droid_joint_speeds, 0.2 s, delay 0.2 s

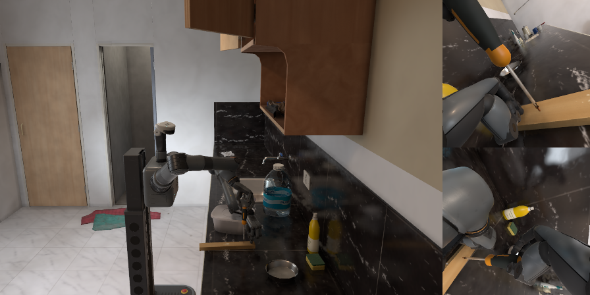R joints 131 82 -123 113 -108 76 -132, 530 -298 226, -6 -53 -85, 99 -11 -1, 18, tips 19 29 123, 25 63 124, 6 64 124, -14 43 56. L joints 96 4 -105 63 90 -13 28, 575 -297 33, 2 -23 -97, -46 86 -22, 0, tips 24 -43 81, 23 -47 124, 6 -44 75, -13 -40 67. Torso joints 621. Camera 405 -1947 961, 0 97 -24, 100 0 0

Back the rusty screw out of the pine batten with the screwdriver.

[0.00, 0.22, 0.03, 0.05, 0.07, -0.20, -0.44, 0.97, 0.000, 0.000, 0.000, 0.000, 0.000, 0.000, 0.000, 0.000, 0.000, 0.000, 0.000, 0.000, 0.01, 0.02, -0.02, 0.03, -0.03, 0.02, 0.05, 1.00, 0.000, 0.000, 0.000, 0.000, -0.004, 0.005, 0.000, 0.000, 0.000, 0.000, 0.000, 0.000, 0.000]
